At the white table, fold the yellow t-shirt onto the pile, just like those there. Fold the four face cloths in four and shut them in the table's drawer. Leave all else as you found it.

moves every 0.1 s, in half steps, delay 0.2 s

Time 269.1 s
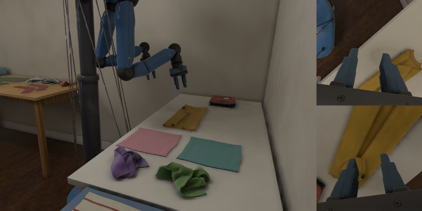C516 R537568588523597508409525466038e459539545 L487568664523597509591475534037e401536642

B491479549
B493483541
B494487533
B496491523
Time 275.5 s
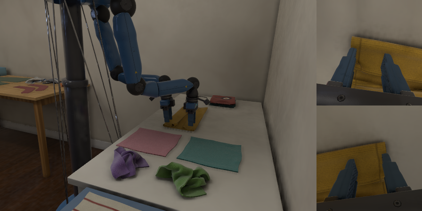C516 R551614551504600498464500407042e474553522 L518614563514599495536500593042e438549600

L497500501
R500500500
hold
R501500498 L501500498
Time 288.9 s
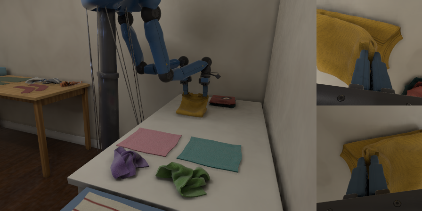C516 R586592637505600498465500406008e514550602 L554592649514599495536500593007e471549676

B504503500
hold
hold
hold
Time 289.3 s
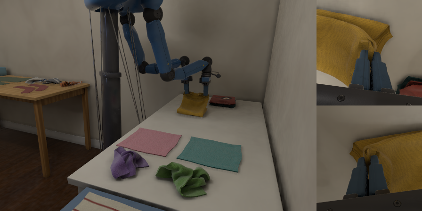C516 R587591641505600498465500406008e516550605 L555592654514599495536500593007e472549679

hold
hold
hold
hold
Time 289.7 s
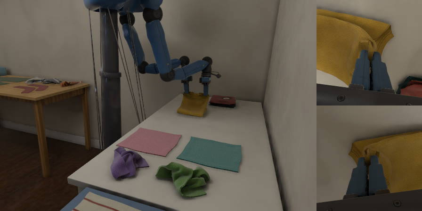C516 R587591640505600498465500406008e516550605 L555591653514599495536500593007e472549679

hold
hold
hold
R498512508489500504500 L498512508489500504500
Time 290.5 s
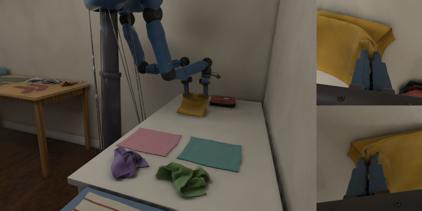C516 R587595643501599488464489407008e519548610 L555595655510598485535511593007e472549682

R503534512475500511500 L504534511473500510500
R504534511473500510500 L504534511473500510500
R504534511473500510500 L504534511475500511500
R502530510479500508500 L504530511479500508500
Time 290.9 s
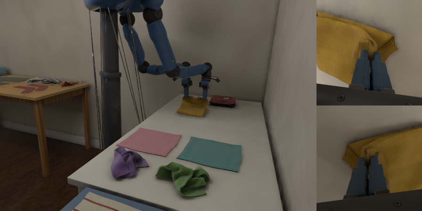C516 R587603646493595469466468411008e527542619 L555603658503594465534532588007e474548686

R504526506484500506500 L503526508482500505500
R502524505484500506500 L500524504484500506500
R500520504487500505500 L501520503487500505500
R499512502492500503500 L501512503492500503500
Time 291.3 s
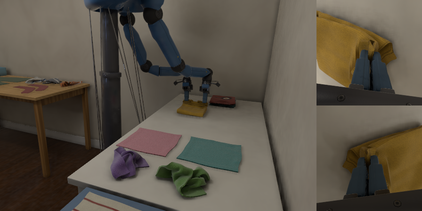C516 R588610648488588454468452418008e536534628 L556610660497587450531548582007e479546689

hold
hold
hold
hold
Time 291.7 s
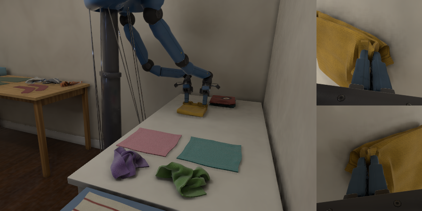C516 R588612648486585449469447421008e539530632 L556612660496584446530553579007e481546689

hold
hold
hold
hold
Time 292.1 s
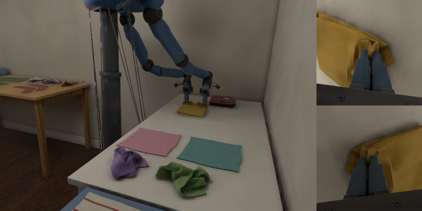C516 R588612648486585449469448420008e539530631 L556612660496584446530553579007e480546689

hold
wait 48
R500496500500500500510 L500498500502500501511
R502494501500500500522 L500496500502502501523
R503496503505500498500 L501496503505502498500
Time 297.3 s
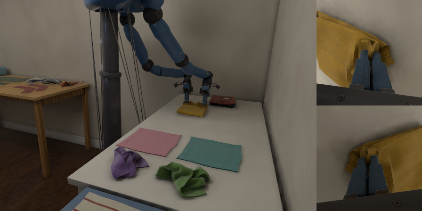C516 R588612648486585449469448420008e539530631 L556612660496584446530552580007e481546689

R502496505510500498500 L502496505509500495500
R499496502507500499500
R500498500503500497500 L501498503504500500500
R503504508509500495500 L502504510510500498500
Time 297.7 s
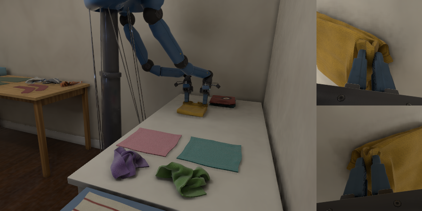C516 R588611649487587453469452418027e537533629 L557611661497586450532548582028e480546689

R506508516516500494500 L506508516517500492500
R507508519519500493500 L506510516519500491500
R507508519519500491500 L506508516521500492500
R507508519521500492500 L507508519521500492500
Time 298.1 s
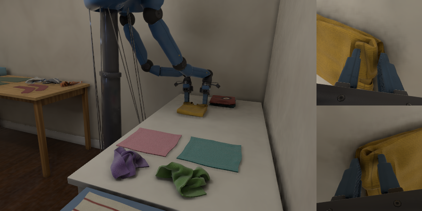C516 R589612651490592461467460414030e534536626 L557612664500591458533540586030e478547688

R506508516520500494500 L507506519519500493500
R507506519514500493500 L507504519513500495500
R507504519509500495500 L509504519511500496500
R509502519508500497500 L508502521508500497500
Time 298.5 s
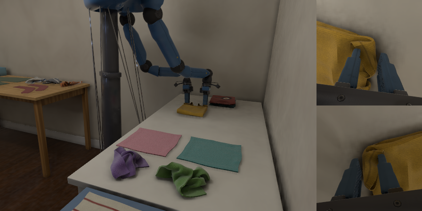C516 R591614655495597475465475410030e531539623 L559614667505596472535525590030e477547687

R509502519508500497500 L507502519506500496500
R507500519508500497500 L507502519508500497500
R505500518508500497500 L507502519508500497500
R507502519506500496500 L507500519506500496500
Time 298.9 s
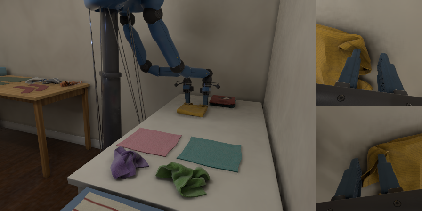C516 R593614660498598481465482408030e532538623 L561615672507597478536519592030e477547687

R507502519506500496500 L507500519508500497500
R506502520507500499500 L507502519508500497500
R506502520508500497500 L507502519508500497500
R508496521511500496500 L508498521508500497500
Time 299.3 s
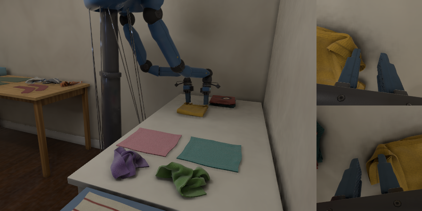C516 R594615664500599486464487407030e533538625 L562615676509598483536512592030e478547687

R508490521511500496500 L508490521511500496500
R505476509509500495500 L504476511511500496500
R499462497508500497503 L499464497508500497500
R495458491507500499500 L495456491506500496500
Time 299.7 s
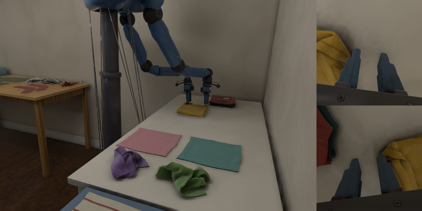C516 R596614668503600493464495407030e532539624 L564614681512599490536505593030e477547687

R494456489505500498505 L492454488505500498505
R487452470 L487452470
R481446451500500500508 L482448452502500501508
R478444442 L478444443
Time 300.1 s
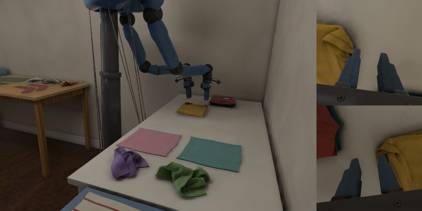C516 R595605667505600498464500407030e528541620 L563605679514599494536500593030e475548686

R479448444 L479448446
R487468465 L486468467
L496490489
R500502500
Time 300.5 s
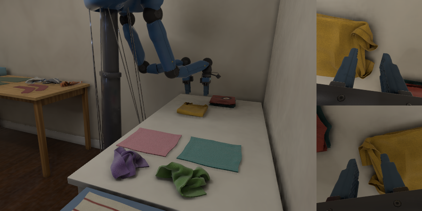C516 R590592654505600499464500407038e522547612 L558592667514599495536499593038e473549683

hold
hold
hold
hold
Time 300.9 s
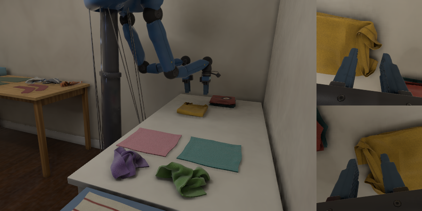C516 R590592654504600498464500407038e522547612 L559592666513599495536500593038e473549683

R498496499 L498498499
hold
hold
hold
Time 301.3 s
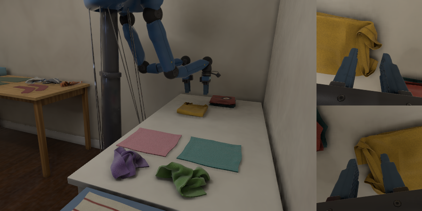C516 R590592654505600498464500407038e522547612 L558592666513599495536500593038e473549683

R484522486502500501489 L498520481496500494489
R469542472503500503479 L496540461494500489478
R463548465 L492546455495500487500
R462548467501500503473 L492546455495498487470
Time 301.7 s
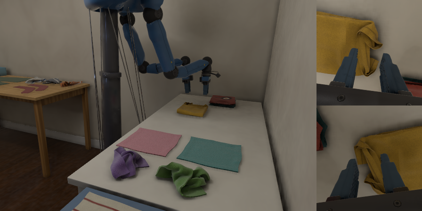C516 R588595652504600499464500407038e518549609 L558595664516598493536500593038e470550682

R464550468502500505500 L494548455495498487500
R469548472 L496544461494500489500
R479540484 L499538478
R493532497 L501532494499500497500
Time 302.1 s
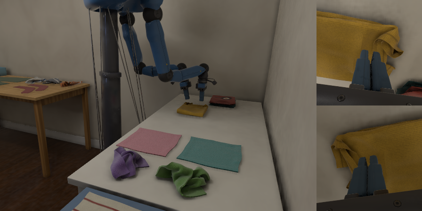C516 R580606645501600500464500407006e510552603 L557606653526596490535500594006e465551681

R501528503 L502528501
R502526505 L500526504
R506520516 L505520518
R512512527 L511512529
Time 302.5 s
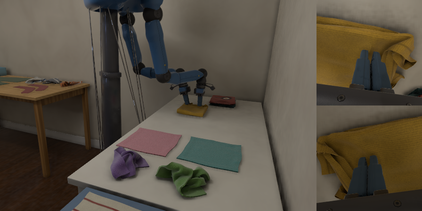C516 R578614644500600500464500407006e509552603 L557613652528596489535500593006e464551681

R514506533 L514506533
R512504532 L512504532500500500497
R512504532 L512504532
R512504532 L512504532
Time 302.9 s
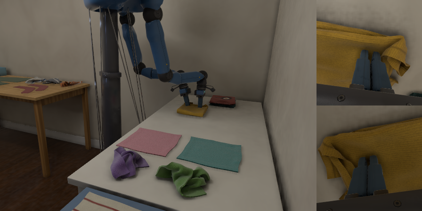C516 R581616650500600500464500407006e514550607 L559616658528595489536500593006e466551683

R512504532 L513504530500500500509
R513504530 L513506530
R511506529 L512506532
R512504532 L512504532
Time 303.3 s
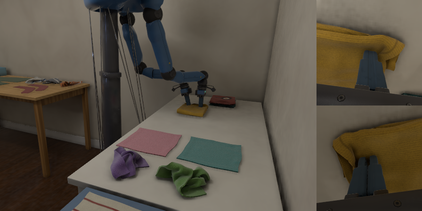C516 R583618657500600500464500407006e519548612 L562617665528595489536500593000e468550684

R512502532 L511502529
R511502529 L511502529
R512500527 L511502529
R511500529 L511500529
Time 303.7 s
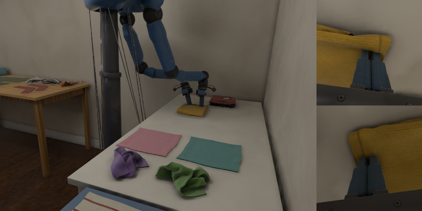C516 R586619664500600500464500407006e523545617 L564618672528596489536500593005e470550686

R511500529 L511500529
R512494527 L512494527
R509460519 L508460521
R503426508500500500513 L502426510500500500513
